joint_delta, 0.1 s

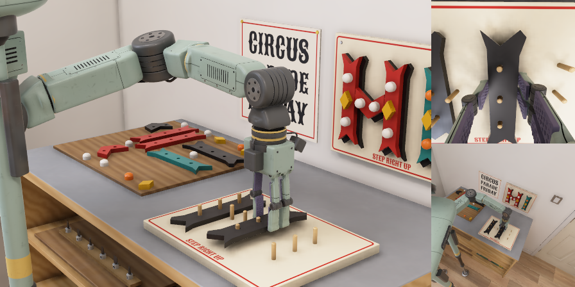R joints 33 105 93 89 75 87 -95, 338 -545 51, 0 0 -100, -46 -89 0, 44. Torso joints 616. Base. Camera -751 -964 556, 86 42 -30, 43 -90 -1

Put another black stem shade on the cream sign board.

R501491509501508491498491 B500500500
